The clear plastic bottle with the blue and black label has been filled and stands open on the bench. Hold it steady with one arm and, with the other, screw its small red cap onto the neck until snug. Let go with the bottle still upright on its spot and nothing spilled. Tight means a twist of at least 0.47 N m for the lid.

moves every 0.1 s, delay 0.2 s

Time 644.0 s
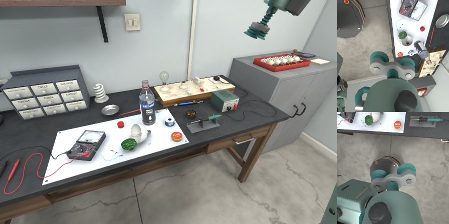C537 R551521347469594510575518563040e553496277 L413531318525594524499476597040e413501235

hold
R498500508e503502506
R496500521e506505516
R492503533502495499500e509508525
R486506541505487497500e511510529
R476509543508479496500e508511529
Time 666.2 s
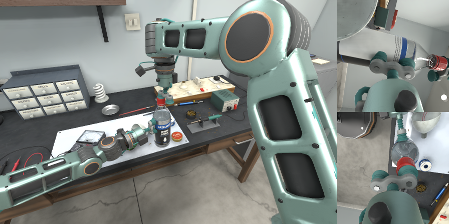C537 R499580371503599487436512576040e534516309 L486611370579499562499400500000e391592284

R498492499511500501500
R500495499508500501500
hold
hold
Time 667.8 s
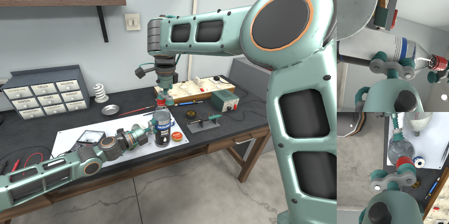C537 R499580370501600499435501576000e541513307 L486611370579499562499400499000e391593284

R500505499498507498500
R499506499498514498500
R498508499497517498500
R498510499497518499500
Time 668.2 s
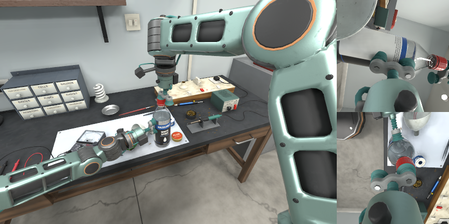C537 R498580370500600500441500580000e542513308 L486611370579499562499400499000e391593284

R498511500497518499500
R499511500496518499500
R499511501496519499500
R499511501496519499500
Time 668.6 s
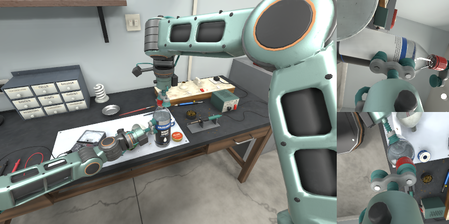C537 R497580370500600501462499593000e543514310 L486612370579498561499400499000e392593285

R499511501496519500500
R499511502495519500500
R499510502495519500500
R498510501496519500500
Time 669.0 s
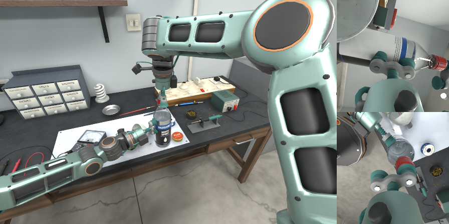C537 R496581370500600501487499599000e544515312 L487612371579498561499400499000e393594285

R499510501496513500500
hold
hold
R499510501496508500500
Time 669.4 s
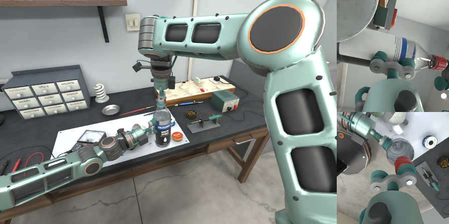C537 R495581370500600501506499600000e543516313 L487612370579498561499400499000e392593285

R498511501496515501500
R498511501496518501500
R497511502495517501500
R498511501496511501500
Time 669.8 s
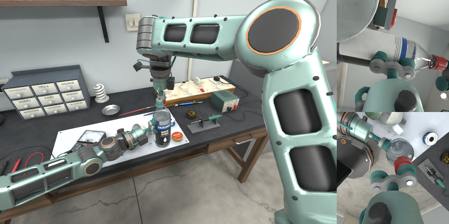C537 R494581370500600501522499597000e542518314 L486612370579498561499400499000e392593285

hold
hold
R499502501499501500500
hold
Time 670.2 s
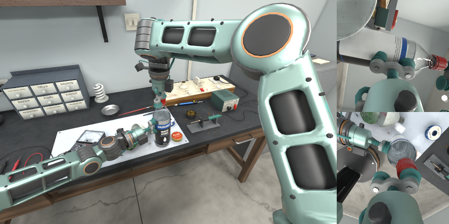C537 R493583369499600499531502595000e540519315 L486611370579500562500400500000e391592284

R500503501499500500500
R501503500499500500540
hold
hold
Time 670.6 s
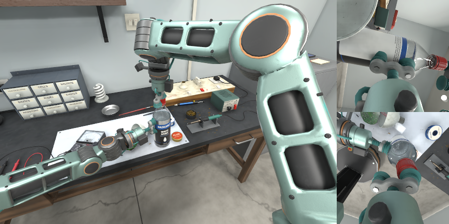C537 R493583369499600498532502595000e540519315 L486611370579499562499400500000e391592284

hold
hold
hold
R500502501
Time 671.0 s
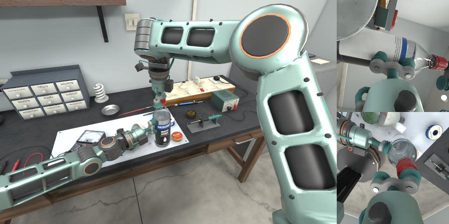C537 R493583369499600498532502595040e540519315 L486611370579499562499400500000e391592284

R500498501
R500493501
R501491500
R501490500
R500489501
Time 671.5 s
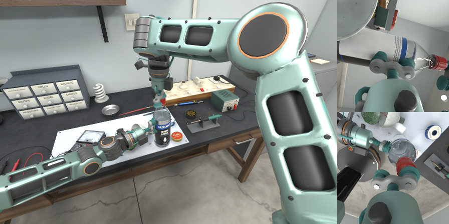C537 R493581369499600498532502595040e539519314 L486611370579499562499400500000e391592284

R499489500
R499493500
hold
hold
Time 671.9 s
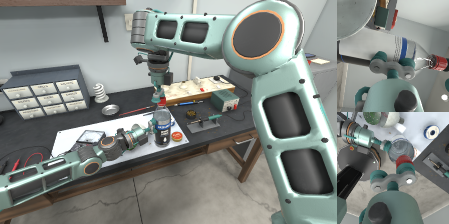C537 R492576369499600498532503595040e536517311 L486611370579499562499400499000e391592284

hold
hold
hold
R501501500
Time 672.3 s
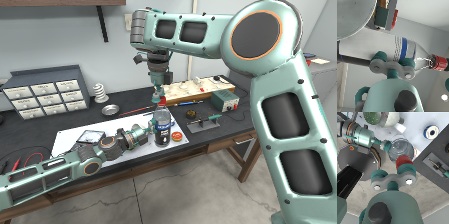C537 R492576369499600497532503595040e536517311 L486611370579499562500400500000e391592284

hold
hold
hold
R501503499
